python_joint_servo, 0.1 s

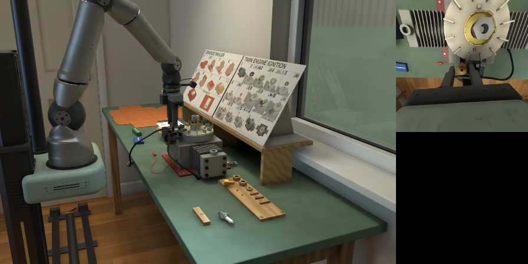R joints 16 14 34 123 -11 45 -163, 424 98 168, 0 0 -100, 12 -99 0, 34. Torso joints 488. Base. Camera 42 -1212 539, 33 90 -29, 94 -35 0
arm.servo_j([0.277, 0.247, 0.586, 2.154, -0.186, 0.787, -2.837])
arm.gripper.move(0.034)
torso.move(0.488)
base.move(0.000, 0.000, 0.000)

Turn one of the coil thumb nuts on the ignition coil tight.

arm.servo_j([0.272, 0.247, 0.581, 2.153, -0.187, 0.789, -2.815])
